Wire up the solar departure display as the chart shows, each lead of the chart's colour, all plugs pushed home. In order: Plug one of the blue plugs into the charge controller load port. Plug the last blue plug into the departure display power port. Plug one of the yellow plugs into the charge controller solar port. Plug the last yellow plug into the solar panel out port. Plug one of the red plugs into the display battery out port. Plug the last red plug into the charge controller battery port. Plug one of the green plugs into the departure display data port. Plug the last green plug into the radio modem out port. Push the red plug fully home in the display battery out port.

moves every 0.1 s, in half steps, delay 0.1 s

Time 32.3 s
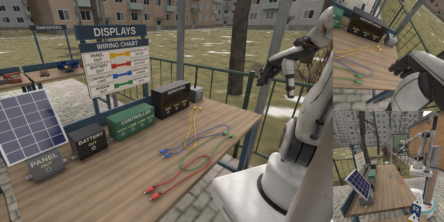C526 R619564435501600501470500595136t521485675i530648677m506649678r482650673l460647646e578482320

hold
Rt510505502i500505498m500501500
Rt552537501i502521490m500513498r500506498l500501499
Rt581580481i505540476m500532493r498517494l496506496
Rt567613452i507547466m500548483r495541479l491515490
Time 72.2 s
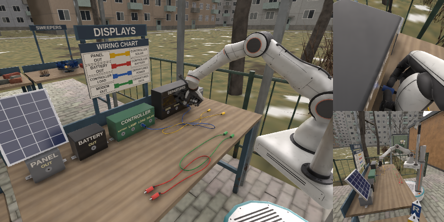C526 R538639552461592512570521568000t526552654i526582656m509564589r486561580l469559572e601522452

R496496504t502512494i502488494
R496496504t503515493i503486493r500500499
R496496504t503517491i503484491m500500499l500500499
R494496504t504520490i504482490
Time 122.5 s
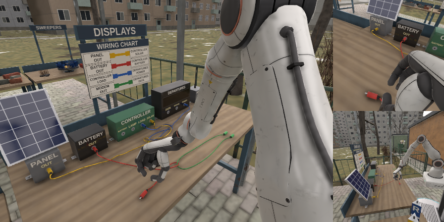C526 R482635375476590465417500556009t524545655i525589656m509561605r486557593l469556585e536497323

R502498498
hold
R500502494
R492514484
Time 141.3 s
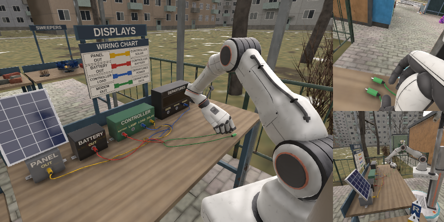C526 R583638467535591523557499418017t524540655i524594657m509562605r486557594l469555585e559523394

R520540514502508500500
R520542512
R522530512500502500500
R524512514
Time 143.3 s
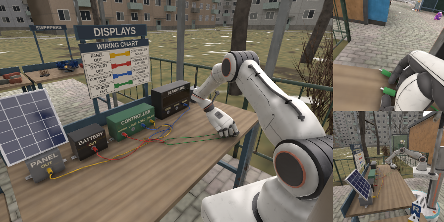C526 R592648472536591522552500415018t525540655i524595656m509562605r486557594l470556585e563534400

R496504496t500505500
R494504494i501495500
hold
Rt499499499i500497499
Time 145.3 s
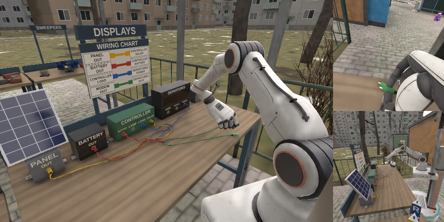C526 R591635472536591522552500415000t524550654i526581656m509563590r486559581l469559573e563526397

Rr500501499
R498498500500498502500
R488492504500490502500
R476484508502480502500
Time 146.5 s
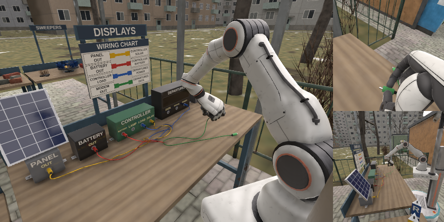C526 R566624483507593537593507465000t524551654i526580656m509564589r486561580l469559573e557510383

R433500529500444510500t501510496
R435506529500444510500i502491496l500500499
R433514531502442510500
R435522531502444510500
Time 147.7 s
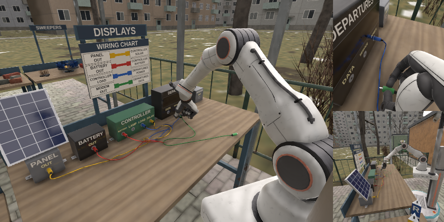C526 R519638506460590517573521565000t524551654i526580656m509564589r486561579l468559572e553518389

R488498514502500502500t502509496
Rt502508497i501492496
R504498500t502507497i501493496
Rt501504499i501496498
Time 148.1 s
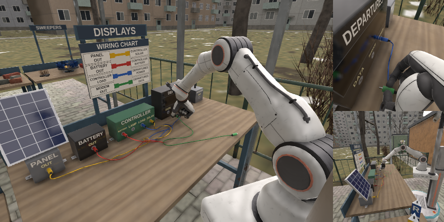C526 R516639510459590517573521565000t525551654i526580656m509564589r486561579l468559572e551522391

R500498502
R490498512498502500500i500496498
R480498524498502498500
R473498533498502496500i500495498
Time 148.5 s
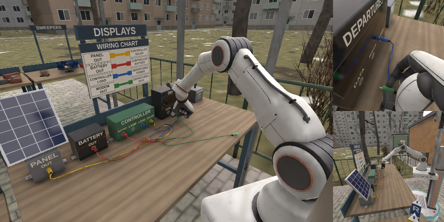C526 R516639510459589518573521564000t525550655i527580657m509564589r486561579l468559572e551524392

R471496533498502496500t501506497i501494497
R475496528t501507497i501493497
R482498520t501508497i502492496
R488498512t501509496
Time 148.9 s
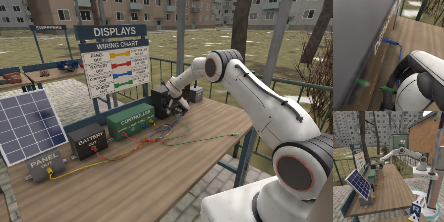C526 R509639518462591516575521563000t525551655i526580657m509564589r486561579l468559572e547533395

R492496508t501507497i501493496
R496498502t500504498i500496497
R500498500t501505498i500495497
Rt502506497i501494497
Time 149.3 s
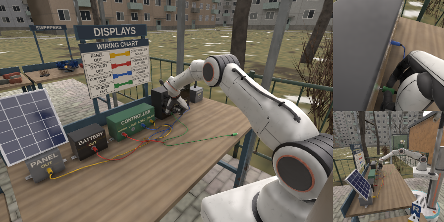C526 R507639520462591516575521563000t524551655i526579656m509564589r486561579l468559572e546536396

Rt502504498i501496498
Rt502507497i501493497m500500501r500500501l501500501
R498498500t502512495i502489494m500499502r500500502l501499502
R496496502t503519491i503483490
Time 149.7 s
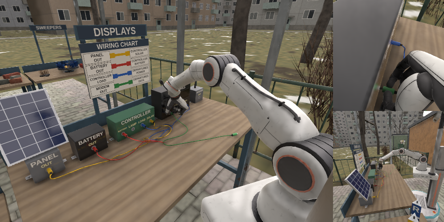C526 R507639520461591516575521563000t524550654i526580656m509564589r486561580l469559572e546536396

R496496502t504523489i504480488r499500500l501500500
R494496504t504524487i503477485m500501499r500500498
R494496504t505525487
R494496506r500501499l500501499
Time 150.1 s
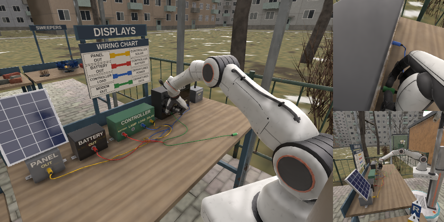C526 R506639520461591516575521563000t523552654i528580656m509563591r485561581l469559573e546537397

R492496506m500500499
R492496506
R492496506
R490496508
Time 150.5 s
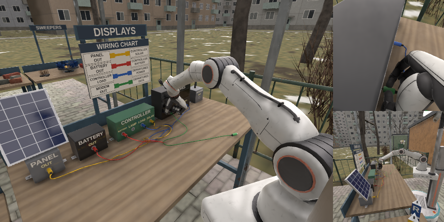C526 R506639521461591516575521563000t522552654i527580656m509564589r486561580l469560572e546538397

R488496508
R488494510
R492494508
R490494508
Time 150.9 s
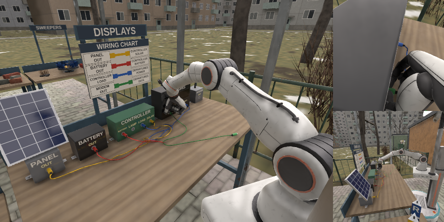C526 R505639522461591516575521563000t522552654i527580656m509564589r486561580l469560572e545540397

hold
hold
R498496504t506522488i504479487
R502498500500500500500t502510496i501490495
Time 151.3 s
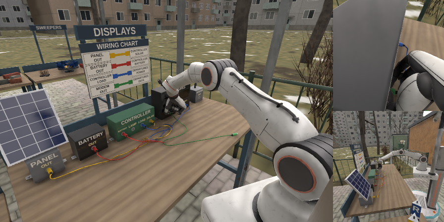C526 R505639522461591516575521562000t522552654i527580656m509564589r486561580l469560572e545540397

R504498498498502500500t501500500i501500500
R504496498t501499500i501501500
R510484494t500498500i500502500
R518468488t500498500i500502500
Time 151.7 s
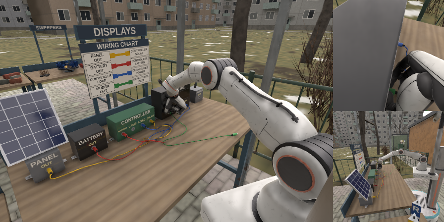C526 R505638522461591516576521562001t521550655i527581657m509564589r486561580l469560572e545539397

R534448479500504500500t500496500i499505500m500500502r500499501l500499501
R545442469500512498500t502495500i499507500m500499508r500497504l501497504
R561450453500530496500m500499508r500499504l501497508
R573466439498546492500t502498500i499502500m500500509r500498509l501499505
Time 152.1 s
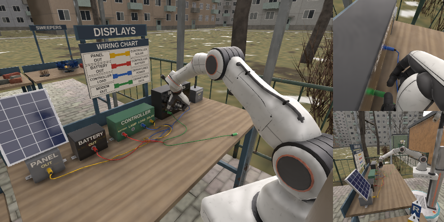C526 R511629518462591519578520559007t522546654i526586657m509563593r486560581l468558574e548528393

R579476433498556490500m500499508l501500503
R581480430498560490500m500499506r500501505l501500502
R579484433498560490500r500500503l500500502
R579488433498560488500m499500502r500500503l500500502
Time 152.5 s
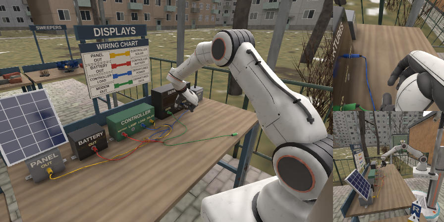C526 R528623505476592531595517525009t524544654i525588657m509562604r486558590l469556580e550516386

R579494433498560488500l500500502
R579500433498560490500m500500501r500499502l501500502
R581508432498562490500
R579516435498562490500l501499501
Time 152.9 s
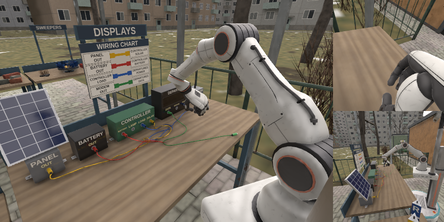C526 R546622491497593537598511481009t524544654i525588657m509561605r486558593l469556583e551513384

R581524434496562490500l500499501
R583530434496562490500l500499501
R583534436498562490500
R579536437498562490500
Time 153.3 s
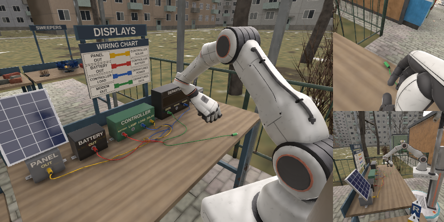C526 R564626477518593533580506441009t524544654i525588657m509561605r486557594l469555584e554516387

R575536441498558490500
R569534447498552492500
R555526459498540494500
R537516471498528496500
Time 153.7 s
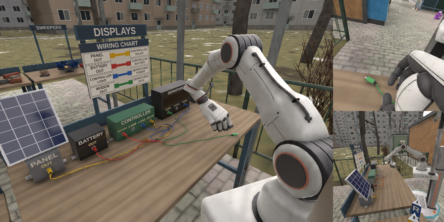C526 R581634464535591521549502413009t524544654i525588657m509561605r486557594l469555584e559522393

R516506484
R506502494
hold
hold
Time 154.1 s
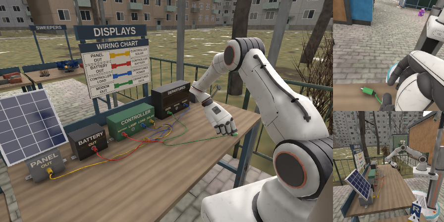C526 R586636460539591516538500407009t524544654i525588657m509561605r486557594l469555584e562523395

R512506502
R526514508
R542524515
R552530519500498500500
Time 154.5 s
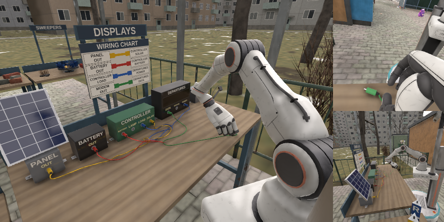C526 R590638462539591516538500407009t524544654i525588657m509561605r486557594l469555584e563525396

R550536515
R538534509
R520528506
R506522500
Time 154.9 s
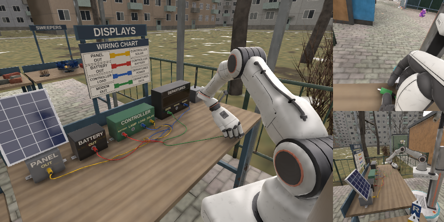C526 R599646465539591516538500408009t524544654i525588657m509561605r486557594l469555584e568531400

R500510500
R500504498
hold
hold
Rt500504501i500495500
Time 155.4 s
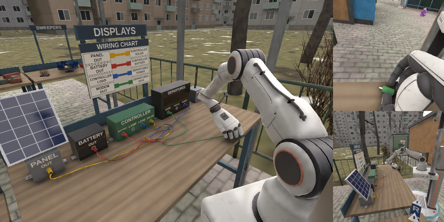C526 R600648465539591516539500408009t524545654i525588656m509561605r486557594l469555584e568533401

hold
Ri501495500
Rt499503500i500495500
Ri500495500
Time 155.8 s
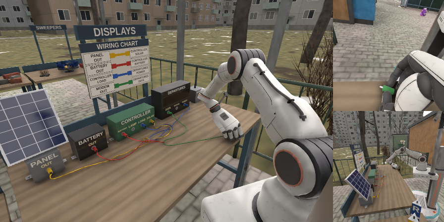C526 R599648466539591517539500408003t525548654i526583656m509561605r486557594l469555584e568533401

Rt499499500i500500501
Rt500501499i501498498m500500499r500500498l501500499
Rt500505498i501495497m500500496r500500496l501501497
Rt500508497i501492496m500499495r500500496l501501496
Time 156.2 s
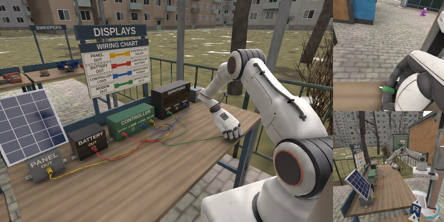C526 R600648465539591516539500408001t525549654i526581656m509561605r486557593l470555584e568533401

Rm500500495r500500496l501501496
R500494496t500509497i501492497m500500495r500500496l501501496
R500482496m500500496r500500496l501501497
R500468498t501507498i501493498m500500496r500501496l500501497
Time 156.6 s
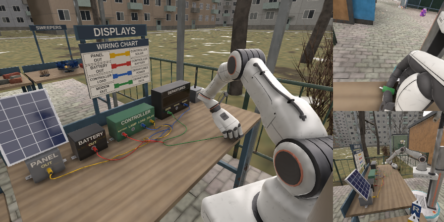C526 R600648465539591516539500408000t525550653i526580656m509561598r486557588l470557579e568532400

R500458498t501504499i501496498m500500496r500501496l500501497
R500454498t501503499i501497498m500500496r499501496l500501497
R502452500m500501496r499501496l500501497
R502464500r499501497
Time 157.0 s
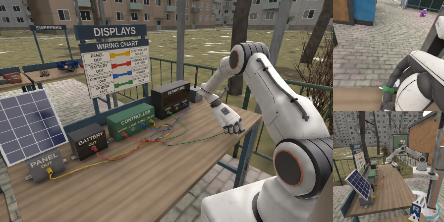C526 R599639465539591516539500408000t525550654i526580656m509561592r486558582l470558574e568527398

R500482498500500498500m500502498r500502498l500501499
Rt500505498i500495498
Rt500504499i500496499m500501499r500502499
hold
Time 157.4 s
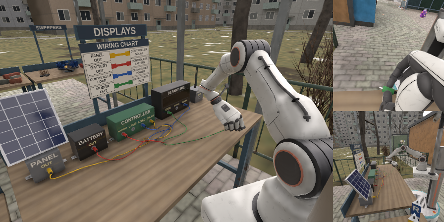C526 R599635465539590516539500408001t525550654i526580656m509563590r486560580l469559573e568525397

Ri501496498
hold
R490494500500492502500
R478490504500482504500
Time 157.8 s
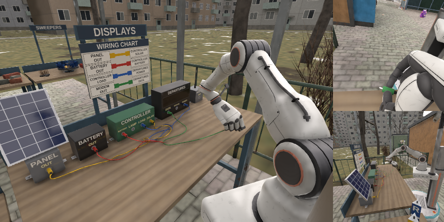C526 R599635465539590517539500408001t524550654i526580657m509564589r486561580l469560573e568525397

R458480509502468504500t501504498
R442474513502454506500
R430470515500446508500t501505498i501495497
R426470519500444508500t501506498i501494497
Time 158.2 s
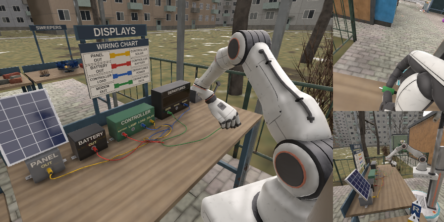C526 R589631469530592527563502423001t525550654i526580657m509564589r486561580l469560573e564518392

R426472519502442508500t501507497i501493496
R426474519502442508500t501508497i501492496
R426480519500442510500t501509496
R424486523500440510500
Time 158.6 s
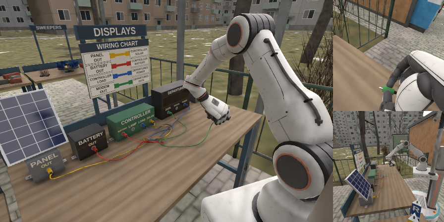C526 R571626474511593536590506457000t525550654i526580656m509564589r486561580l469560573e558508382

R426494523502440510500t502510496i502491495
R428500521502442510500
R426506523502442510500
R426512525502442510500
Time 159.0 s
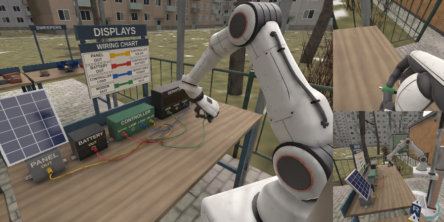C526 R556625479491593537599512495000t525551654i526580656m509564589r486561580l469560573e557502375

R426520525500440510500
R428522525500442510500
R432520525502444510500
R436520525502448510500
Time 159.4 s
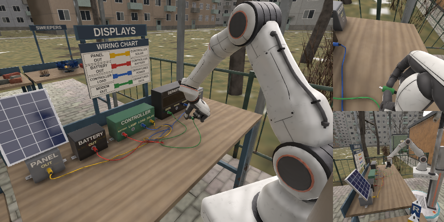C526 R535630485469591526589518543000t525551654i526580656m509564589r486561580l469560573e556502375

R452514519502460508500
R468508515502474506500
R486504506502488504500
hold
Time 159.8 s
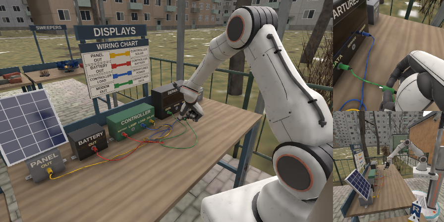C526 R525633488460590517574520564000t525551654i526580656m509564589r486561580l469560573e557504377

Rt501508497i501492496
Rt501505498i501495498r499501499l500500499
Rt501504499
Ri501495498 B502496500
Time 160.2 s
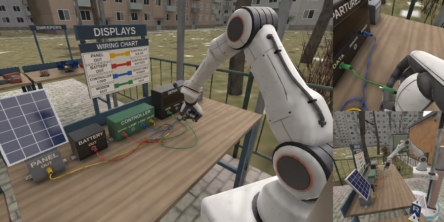C526 R525633488459590518573521565000t525551654i526580657m509564589r486561579l469560572e557504378

Rl501500500 B507488500
B513478500
B518469500
B523460500
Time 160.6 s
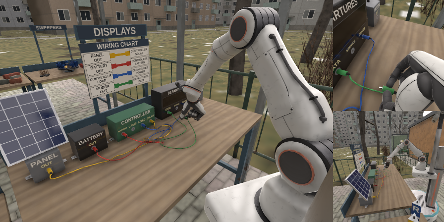C526 R530633493459590518573520565000t525550655i526580657m509564589r485561579l469560572e560504382

B527454501
B530449501
R502498500 B532445500
B534442500
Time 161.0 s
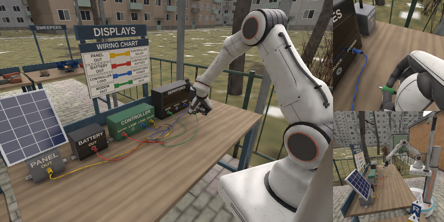C526 R546633511459590518573520565001t525550655i526580657m509564589r485561579l469560572e575504398

B533443500
B533443500
B531446500
B529450501
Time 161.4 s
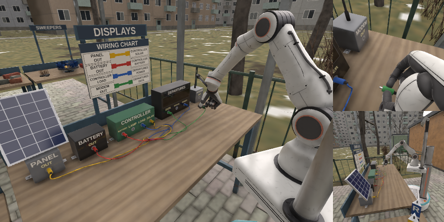C526 R565633533459589518573521565001t526550655i526580657m509564589r485561579l469560572e595504420

B526456501
B522463500
B516472500
B510482500
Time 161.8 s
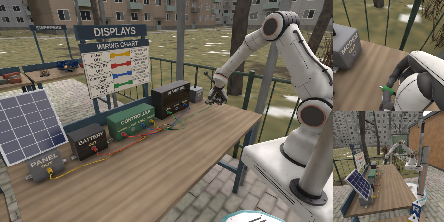C526 R579633548459589517573521565001t526550655i526580657m509564589r485561579l469560572e610504436

B506490500
hold
hold
hold
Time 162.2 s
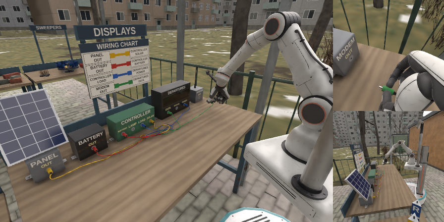C526 R582633551459589518573521565001t526550655i526580657m509564589r485561579l469560572e614504441

hold
hold
hold
R508500512500498500500
R515502528500496500500
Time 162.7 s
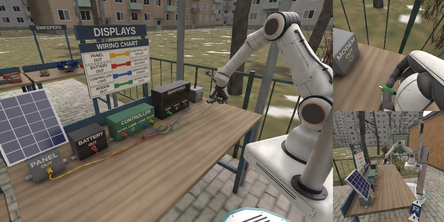C526 R582633551459590518573521565001t526550655i526580657m509564589r485561579l469560572e614504441

R521504538500494500500
R523504540500494500500
R525502542500496500500
R523504542500496500500
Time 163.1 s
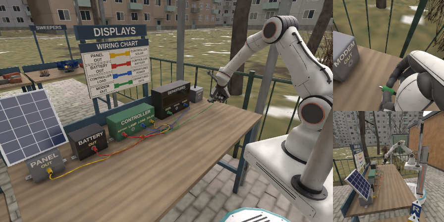C526 R585634559459590516571521568001t526550655i526580657m509564589r485561579l469560572e616508445

R523504542500494500500
R521504544500494500500
R513504542500496500500t500506497
R501506540502496500500t500505498
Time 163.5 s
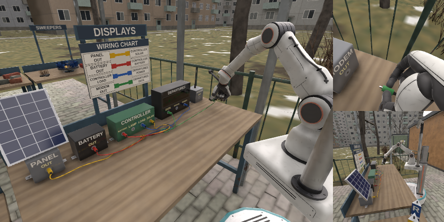C526 R590636568458590513568521570001t526550655i526580657m509564589r485561579l469560572e618514451

R485508532
R472510525
R468510519
R472508515t500506497
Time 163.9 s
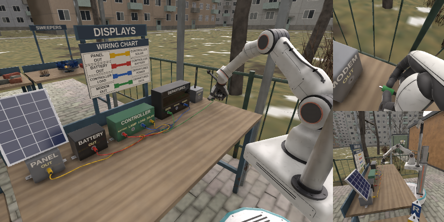C526 R587638575458590512567521572001t526550655i526580657m509564589r485561579l469560572e617520456

R484502506t500507497i501494497
Rt500506497i501495497
Rt500505498i500496498
hold
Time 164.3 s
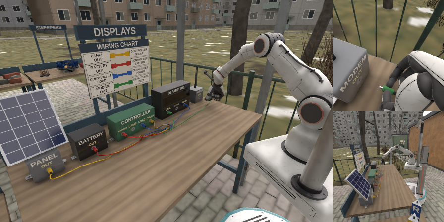C526 R583639578458590513567521572000t526550655i526580657m509564589r485561579l469560572e615523457

hold
hold
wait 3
R488498506
R474498516500502500500
